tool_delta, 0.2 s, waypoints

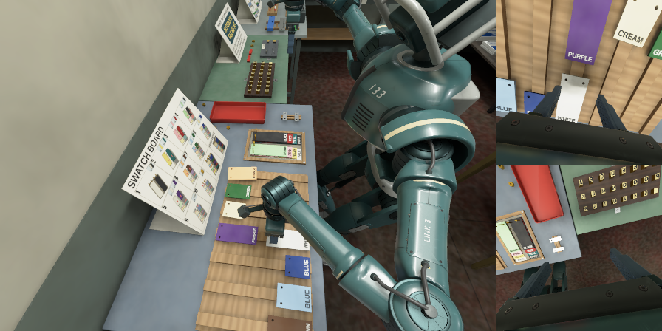R 149 427 950, 0 100 0, 13 0 99, 110. L 45 652 264, 1 100 0, 13 0 99, 66. Base. Camera 1515, -4 79 61, 100 5 0

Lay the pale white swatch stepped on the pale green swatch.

R500500500500500499500 L498490515501501500500 B500500500
